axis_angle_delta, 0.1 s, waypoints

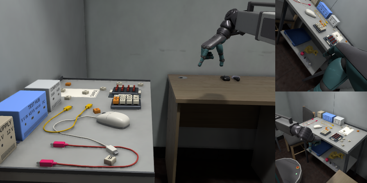R 7 -619 135, 0 0 -100, 100 0 0, 65, tips 15 -10 122, 16 103 119, 7 36 87, -9 32 79, -18 32 71. Base. Camera 657 375 350, -28 -91 -29, -96 29 2

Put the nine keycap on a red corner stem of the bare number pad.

position: -0.1 -0.1 0.0; rotation: 0.94 0.30 0.17 0.1; gripper: 6.5; thumb: 0.0 0.0 0.0; index: 0.0 0.0 0.0; middle: 0.0 0.1 0.1; ring: 0.0 0.0 -0.1; little: 0.1 0.0 0.0
base: 0.5 -2.6 0.0
